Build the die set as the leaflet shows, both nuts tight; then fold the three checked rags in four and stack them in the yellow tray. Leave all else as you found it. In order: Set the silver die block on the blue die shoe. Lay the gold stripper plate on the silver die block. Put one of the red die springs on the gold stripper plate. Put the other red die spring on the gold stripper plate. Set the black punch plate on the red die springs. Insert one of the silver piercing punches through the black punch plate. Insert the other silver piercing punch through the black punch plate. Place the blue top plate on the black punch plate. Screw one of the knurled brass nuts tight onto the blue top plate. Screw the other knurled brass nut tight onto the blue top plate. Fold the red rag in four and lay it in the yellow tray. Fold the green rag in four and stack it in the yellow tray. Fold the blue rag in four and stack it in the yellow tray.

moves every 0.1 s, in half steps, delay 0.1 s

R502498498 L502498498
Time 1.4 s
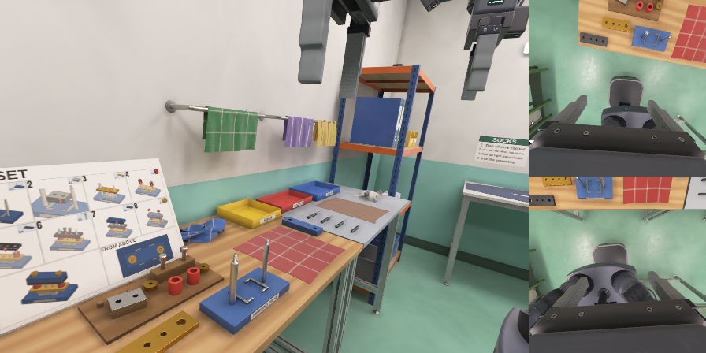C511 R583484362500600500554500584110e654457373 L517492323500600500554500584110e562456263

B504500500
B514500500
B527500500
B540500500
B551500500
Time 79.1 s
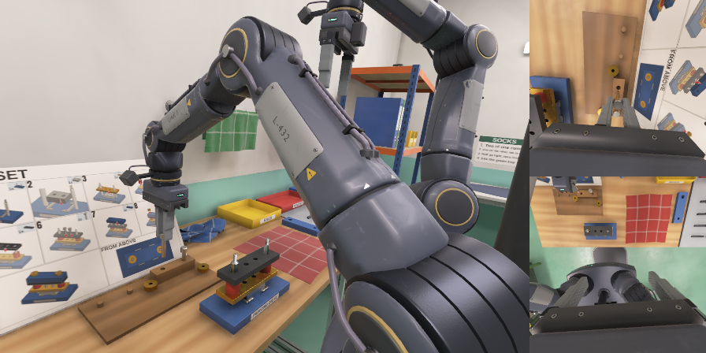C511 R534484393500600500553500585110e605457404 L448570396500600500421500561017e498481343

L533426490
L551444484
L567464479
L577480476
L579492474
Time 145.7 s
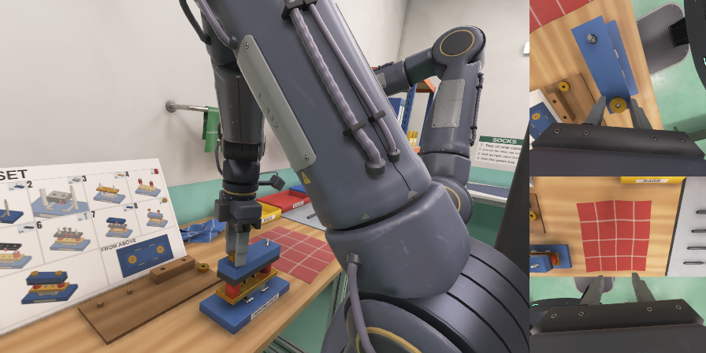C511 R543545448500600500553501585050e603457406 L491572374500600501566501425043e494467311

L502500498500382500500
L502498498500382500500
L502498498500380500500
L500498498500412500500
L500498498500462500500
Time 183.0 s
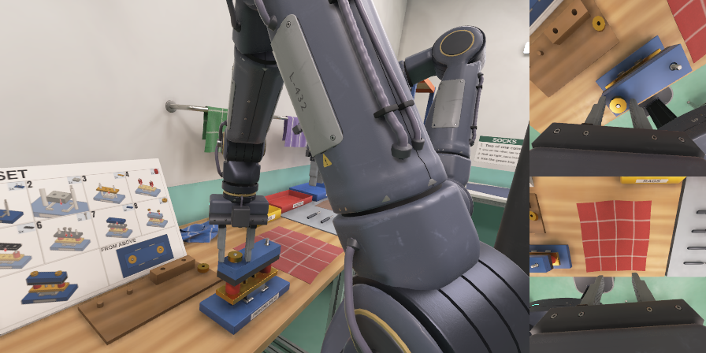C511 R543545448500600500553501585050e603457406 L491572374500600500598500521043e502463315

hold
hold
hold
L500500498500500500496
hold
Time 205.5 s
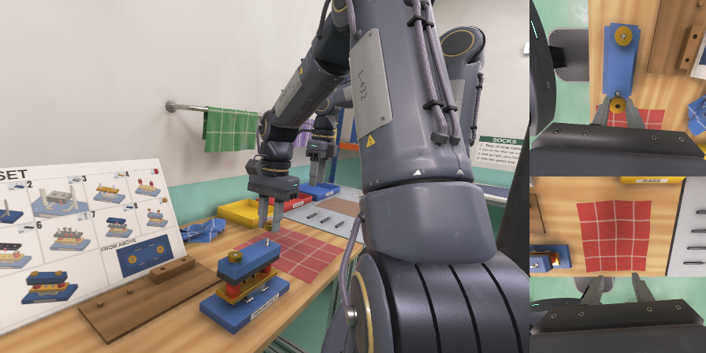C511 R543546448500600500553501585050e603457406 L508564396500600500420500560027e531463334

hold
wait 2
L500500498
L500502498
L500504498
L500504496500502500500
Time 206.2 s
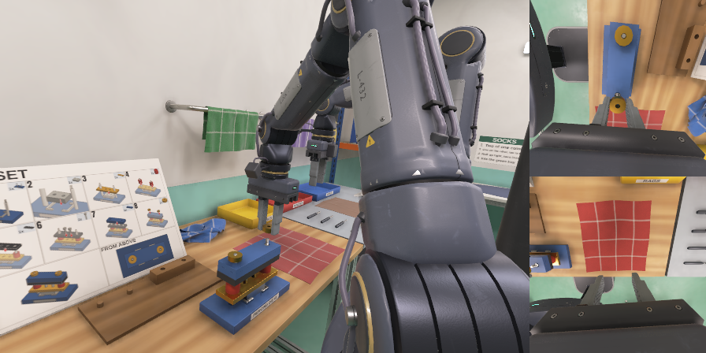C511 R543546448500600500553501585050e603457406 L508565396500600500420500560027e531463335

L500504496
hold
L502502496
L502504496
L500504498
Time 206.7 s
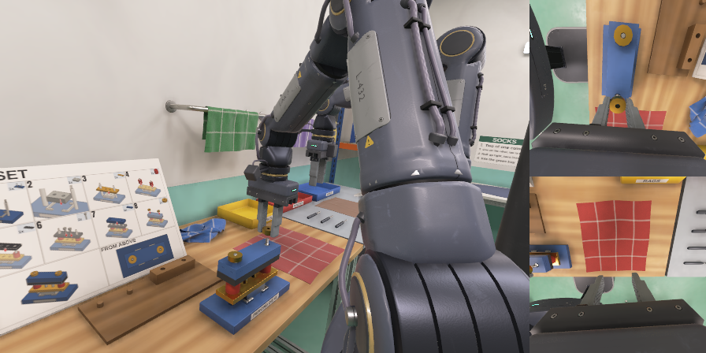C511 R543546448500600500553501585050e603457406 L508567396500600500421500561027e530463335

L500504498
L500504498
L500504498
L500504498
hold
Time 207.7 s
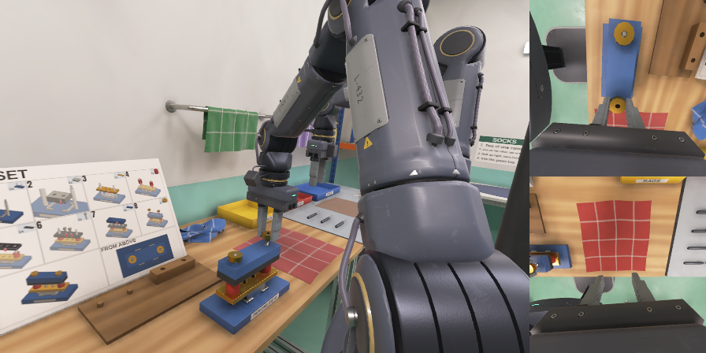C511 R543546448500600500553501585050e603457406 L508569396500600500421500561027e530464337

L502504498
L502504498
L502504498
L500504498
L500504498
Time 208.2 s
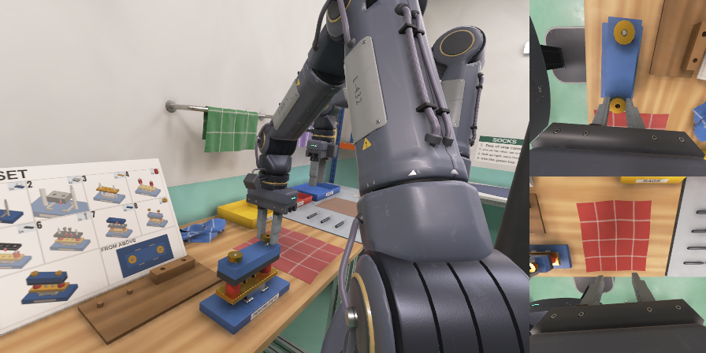C511 R543546448500600500553501585050e603457406 L508571396500600500421500561027e530465337

L502504498
L500498498
hold
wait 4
L502498498500510500500
L502500498500530500500
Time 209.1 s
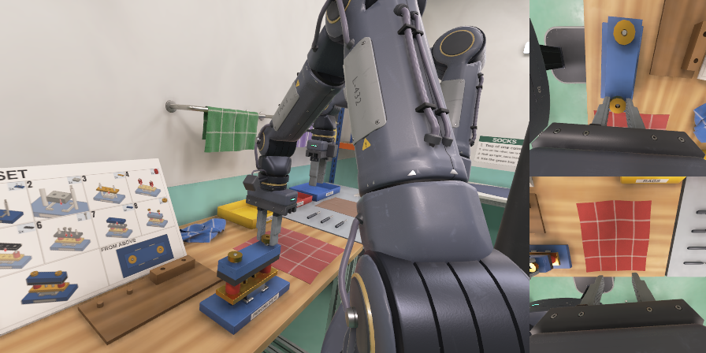C511 R543546448500600500553501585050e603457406 L508571396500600500421500562027e530465337

L502502498500554500500
L502502498500576500500
L502502498500588498500
L502502498500592498500
L502502498500594500500
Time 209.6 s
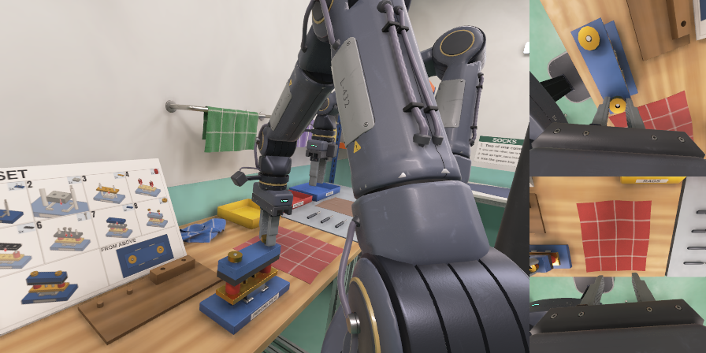C511 R543546448500600500553501585050e603457406 L508571396500600500471500596027e522465335

L502500498500594500500
L502500498500592498500
L502500498500594500500
L502502496500592500500
L502502496500594498500
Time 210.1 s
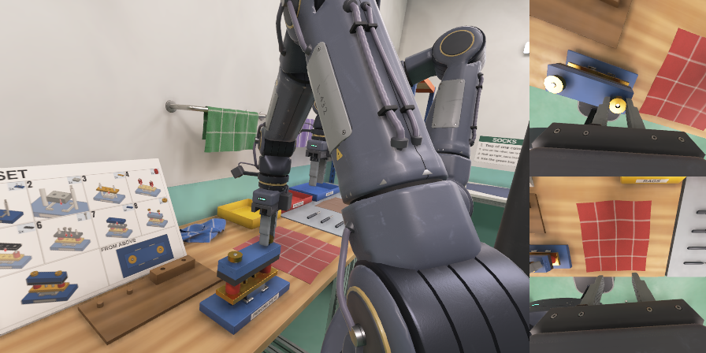C511 R543546448500600500553501585050e603457406 L508571396500600500554500584027e513466333

L502500496500594500500
L502500496500592500500
L502502496500592500500
L502502496500592500500
L500502496500592500500
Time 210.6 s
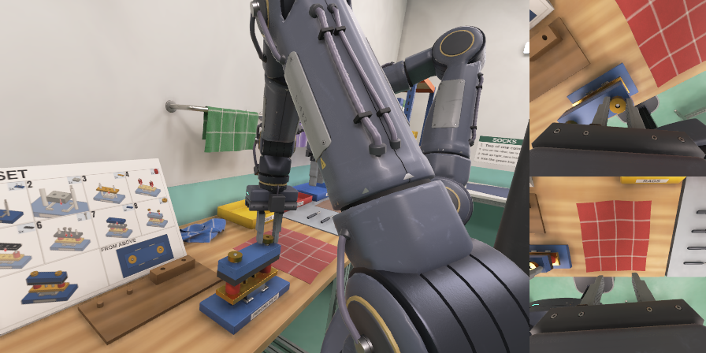C511 R543545448500600500553501585050e603457406 L508571396500600500599500513027e505468331

L500502496500592500500
L500500496500592500500
L500502496500594500500
L500502496500592500500
L500502496500592500500
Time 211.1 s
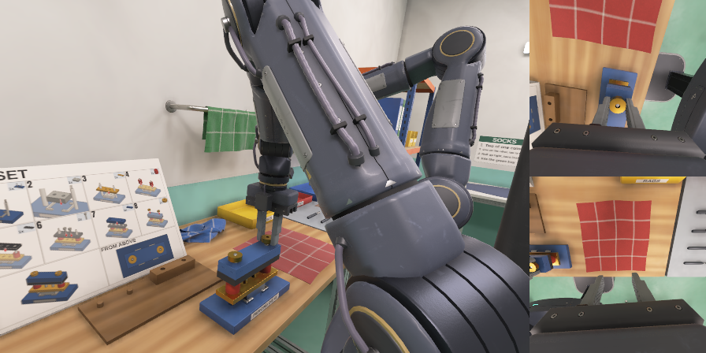C511 R543545448500600500553501585050e603457406 L508571396500600500574500432027e497472330

L500500496500590500500
L500500496500592500500
L500502496500584500500
L500502496500570500500
L500502498500548500500
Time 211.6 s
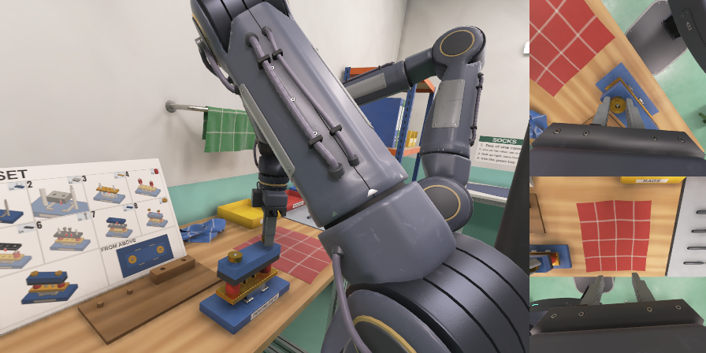C511 R543545448500600500553501585050e603457406 L508571396500600500502500400027e490476329

L500502498500524500500
hold
hold
L500502498500498500506
hold
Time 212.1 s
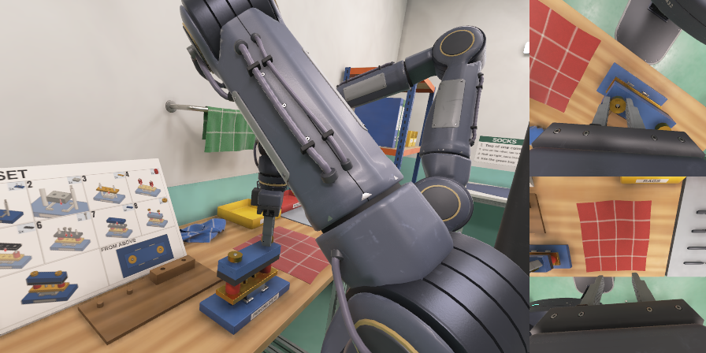C511 R543545448500600500553501585050e603457406 L508571396500600500485500401027e489477329

hold
hold
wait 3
L500502498500504500500
L500502498500516500500
L500502498500526500500
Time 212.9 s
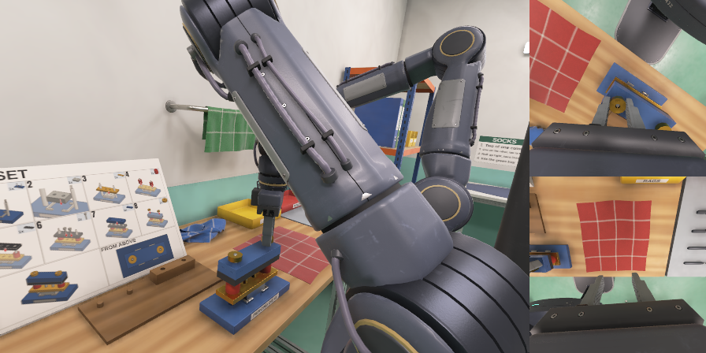C511 R543545448500600500553501585050e603457406 L508571396500600500482500402028e489477329

L500502498500530500500
L500502498500530500500
L500502498500530500500
L500502498500530500500
L500502498500530500500
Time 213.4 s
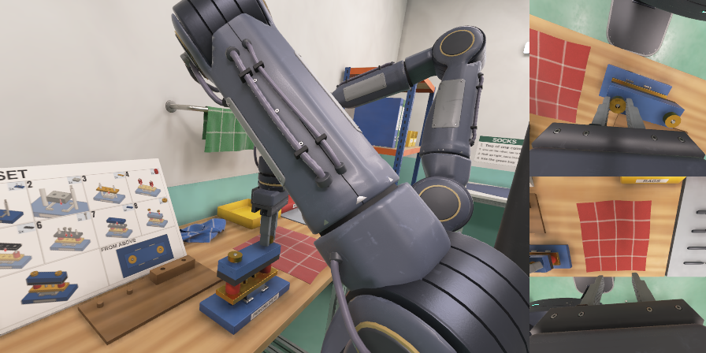C511 R543545448500600500553501585050e603457406 L508571396500600500452500412028e487479328

L500502498500530500500
L500502498500530500500
L500502498500530500500
L500502498500530500500
L500502498500530500500
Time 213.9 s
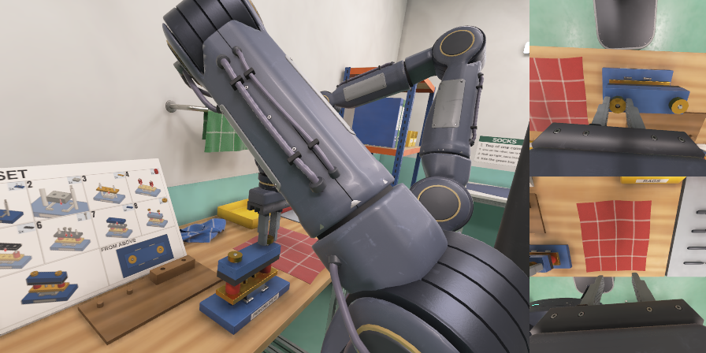C511 R543545448500600500553501585050e603457406 L508571396500600500431500428028e485481328

L500502498500530500500
L500502498500530500500
L500502498500530500500
L500502498500530500500
L500502498500530500500
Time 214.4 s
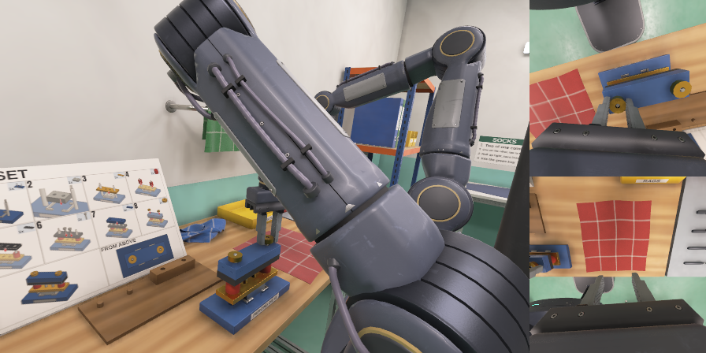C511 R543545448500600500553501585050e603457406 L508571396500600500413500450028e483483328

L500502498500524500500
L500502498500512500500
hold
hold
L500498498500500500515
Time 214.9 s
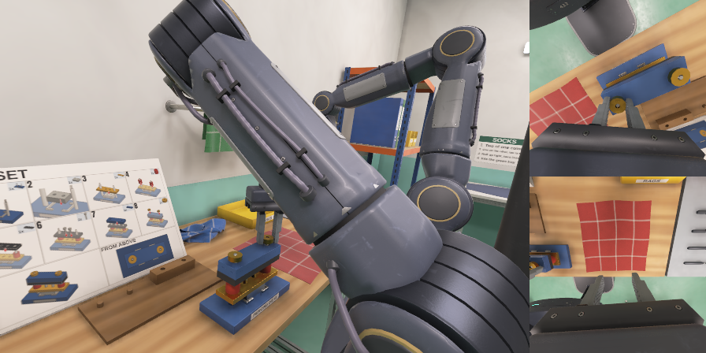C511 R543546448500600500553501585050e603457406 L508571396500600500407500464028e482484328

hold
hold
hold
hold
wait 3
L502500498500478500500
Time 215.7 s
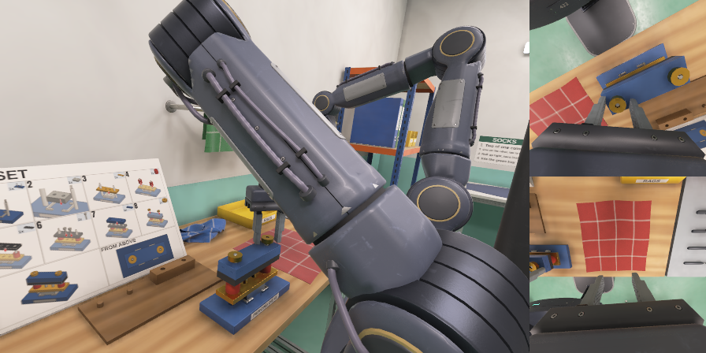C511 R543545448500600500553501585050e603457406 L508571396500600500407500464043e482484328

L502500498500430500500
L500498498500394500500
L500498498500384500500
L502498498500380500500
L502498498500382502500
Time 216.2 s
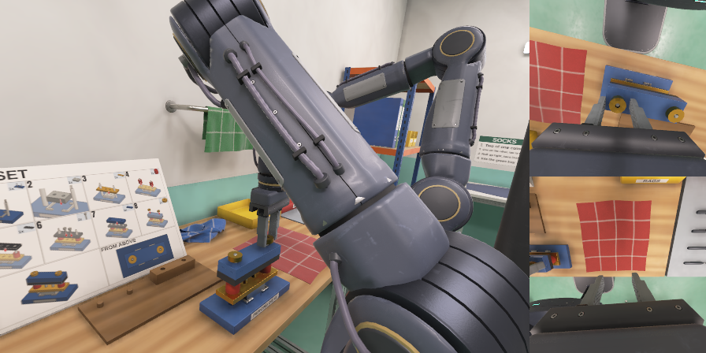C511 R543545448500600500553501585050e603457406 L508571396501600499470500405043e489478329

L500498496500380502500
L500500496500378500500
L500498498500378500500
L500498500500382500500
L500498498500380500500
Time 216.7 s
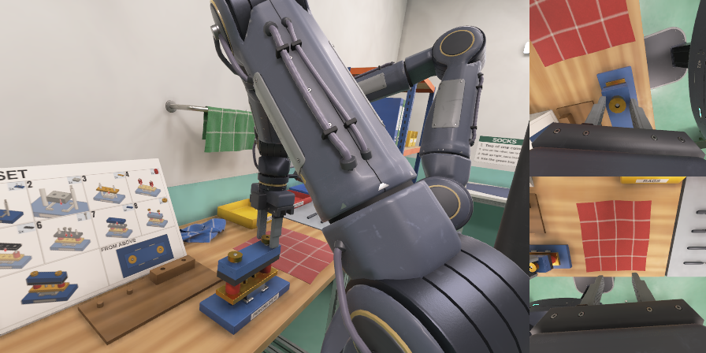C511 R543546448500600500553501585050e603457406 L508571396500600500573499432043e498471330

L502498498500380500500
L502498496500380500500
L500498498500380500500
L500500498500400500500
L500498498500448500500
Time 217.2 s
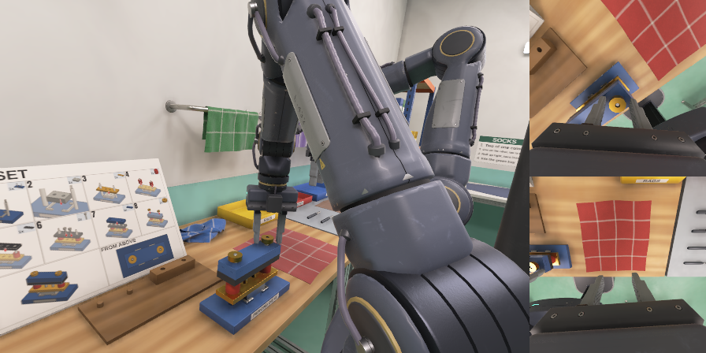C511 R543546448500600500553501585050e603457406 L508571396501600500595499531043e508467332

hold
hold
L500500498
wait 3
L500498498500500500496
hold
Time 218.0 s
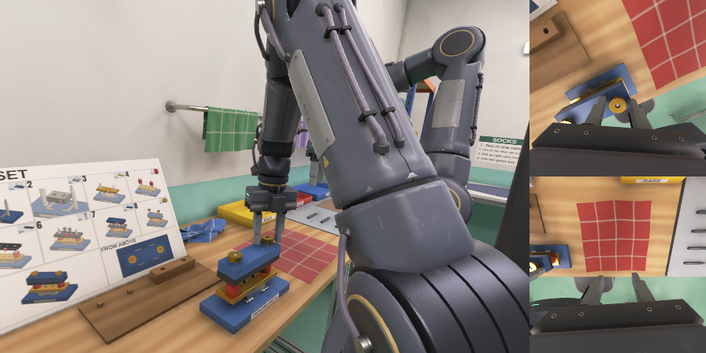C511 R543546448500600500553501585050e603457406 L508571396501600500593499536043e509467332

hold
L502500496500500500496
L502500496500500500496
L500498498500500502496
L500498498502500502496
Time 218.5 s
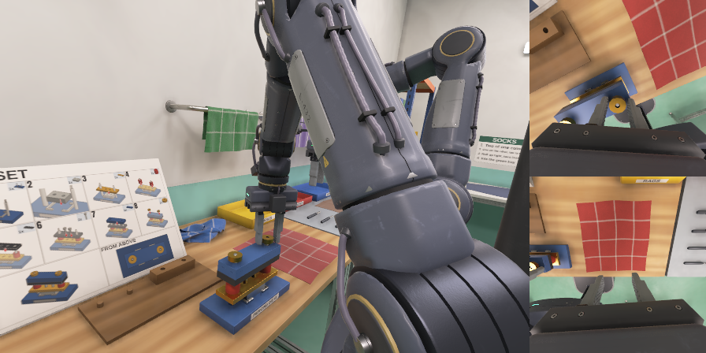C511 R543546448500600500553501585050e603457406 L508571396500600500593500536031e509467332

L500498498502500500496
L500498496500500500496
L500498498500500500496
hold
L500498498500500500496
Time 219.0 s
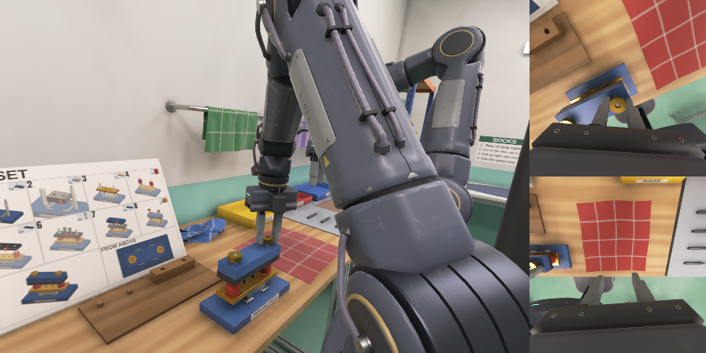C511 R543546448500600500553501585050e603457406 L508571396500600500593500536028e509467332

hold
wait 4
L500498498500514500500
L502498498500544500500
L502498498500568500500
L502498498500576498500
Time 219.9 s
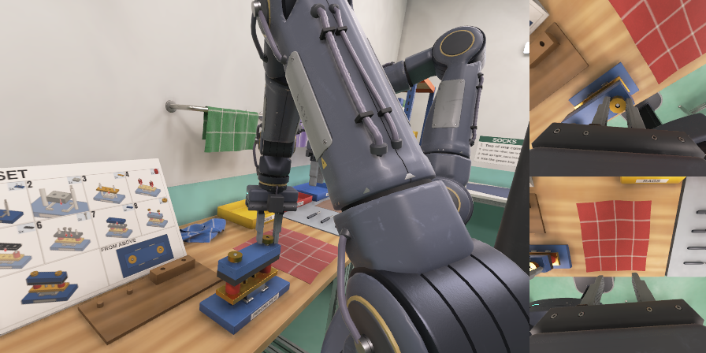C511 R543546448500600500553501585050e603457406 L508571396500600500600500500028e506468331

L500498498500578498500
L500498498500576500500
L500498498500578500500
L500498498500578500500
L500498498500578500500
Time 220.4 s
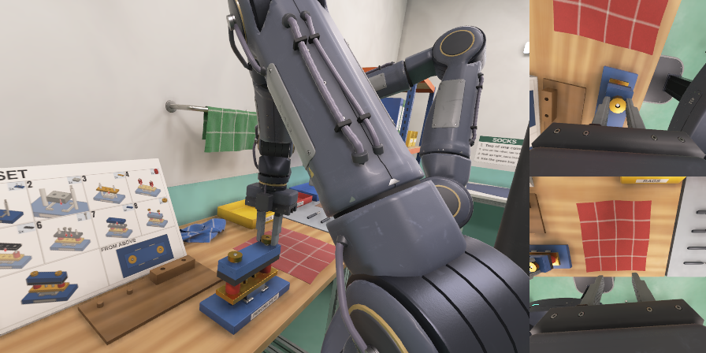C511 R543545448500600500553501585050e603457406 L508571396500600500575500434028e499471330

L502498496500578500500
L502498496500576500500
L502498496500578498500
L502498496500578498500
L502500496500578500500
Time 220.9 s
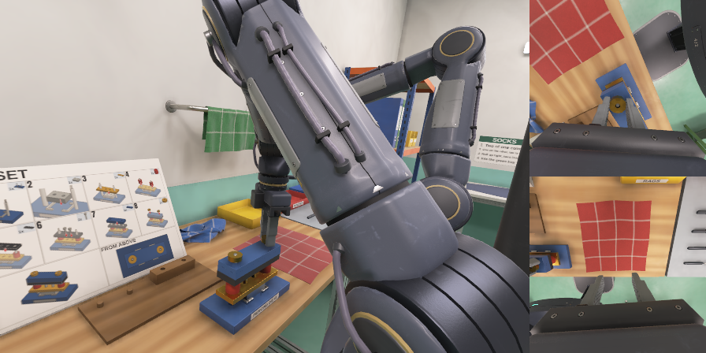C511 R543546448500600500553501585050e603457406 L508571396500600500519500402028e493474329

L500500496500576500500
L500500496500576500500
L500498496500576500500
L500498498500576498500
L500498498500576500500
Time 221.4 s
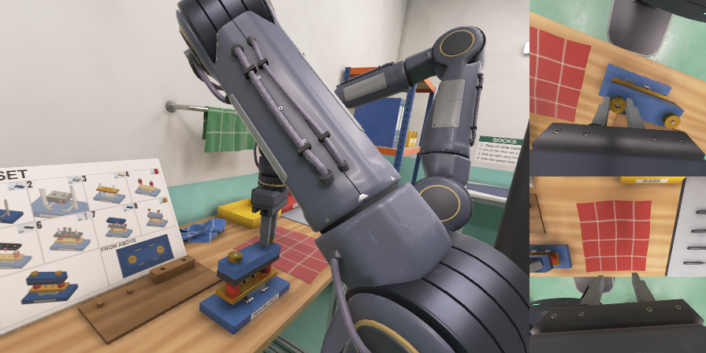C511 R543546448500600500553501585050e603457406 L508571396500600500450500414028e487479329

L500498498500578500500
L500498498500576500500
L500498498500578500500
L500500496500578500500
L500500496500576500500
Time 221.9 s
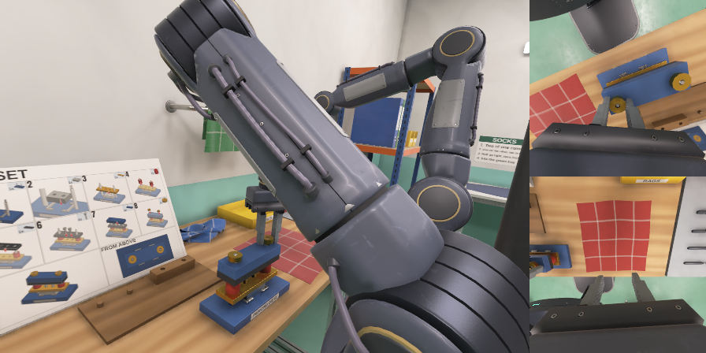C511 R543545448500600500553501585050e603457406 L508571396499600500405499470028e482483328

L500498496500562500500
L500498498500532500500
hold
hold
L500498498500500500515
hold
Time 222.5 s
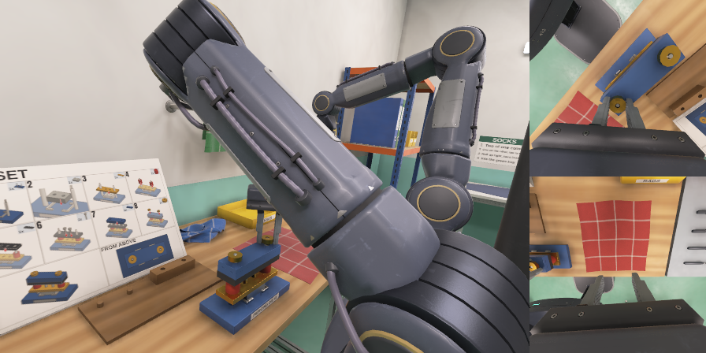C511 R543546448500600500553501585050e603457406 L508571396499600500400499498028e480485328

hold
hold
hold
hold
L502500496500478500500
L502500496500430500500
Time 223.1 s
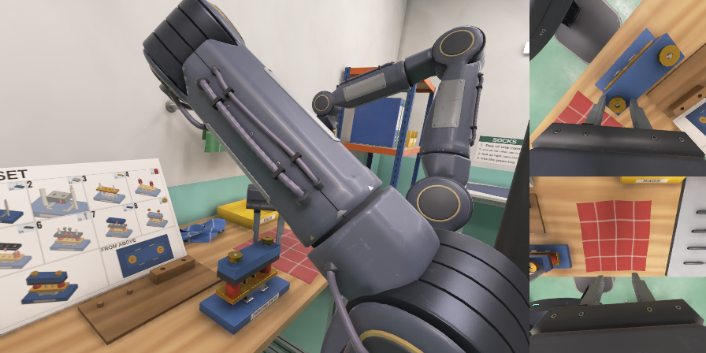C511 R543546448500600500553501585050e603457406 L508571396499600499400499495043e481485328

L502498498500396500500
L500498500500382500500
L500498498500380500500
L500498496500380502500
L502498498500382502500
